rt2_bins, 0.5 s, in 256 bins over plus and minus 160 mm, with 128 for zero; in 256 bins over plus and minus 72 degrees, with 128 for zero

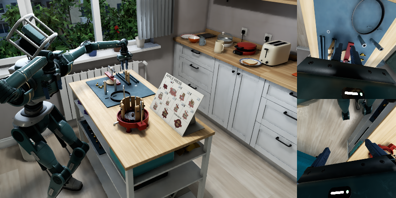R 248 -151 360, -1 0 -100, -1 100 0, 110. L 379 605 221, -3 2 -100, -70 -72 0, 25. Base. Camera 1092 -1186 1000, -24 84 -49, 96 27 -1

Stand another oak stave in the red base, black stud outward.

0 128 128 128 128 128 128 0 100 214 110 126 126 128 197 128 128 128
